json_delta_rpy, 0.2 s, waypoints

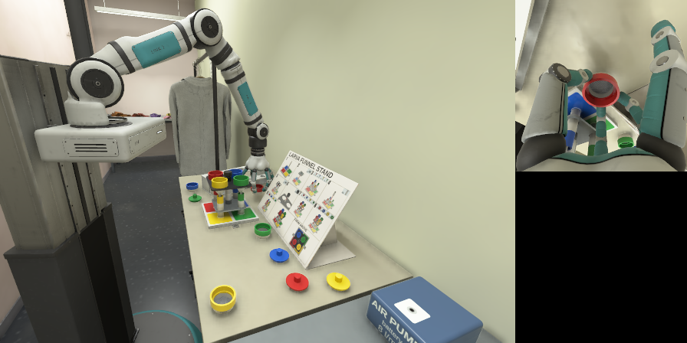R 513 303 64, 0 0 -100, 30 -95 0, 55, tips 0 -35 147, 98 -31 140, 21 28 147, -21 29 147, -104 -34 137. Base. Camera 442 -684 473, 7 94 -32, 100 -7 2

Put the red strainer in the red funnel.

{"arm": {"position": {"x": -0.9, "y": 0.2, "z": 45.9}, "rotation": {"roll": -0.1, "pitch": 0.1, "yaw": 5.0}, "grip": 0.25, "thumb": {"thumb_x": 0.0, "thumb_y": 5.0, "thumb_z": -1.6}, "index": {"index_x": -0.2, "index_y": 0.2, "index_z": 0.1}, "middle": {"middle_x": -2.3, "middle_y": -4.0, "middle_z": -0.9}, "ring": {"ring_x": 2.8, "ring_y": -3.7, "ring_z": -1.8}, "little": {"little_x": -0.1, "little_y": -0.2, "little_z": 0.2}}, "base": {"forward": 0.0, "left": -0.1, "turn_left": 0.0}}
